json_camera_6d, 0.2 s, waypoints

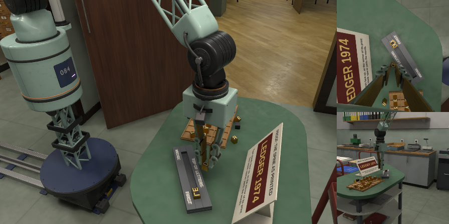R 120 142 774, 6 82 57, -84 -27 48, 19. Camera 647, -6 -82 -57
{"arm": {"position": [0.120, 0.142, 0.774], "rotation": [-0.544, 0.507, -0.669, -0.837, -0.271, 0.476], "gripper": 0.019}}

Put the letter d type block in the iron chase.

{"arm": {"position": [0.098, 0.154, 0.755], "rotation": [-0.251, 0.561, -0.789, -0.967, -0.100, 0.236], "gripper": 0.000}}
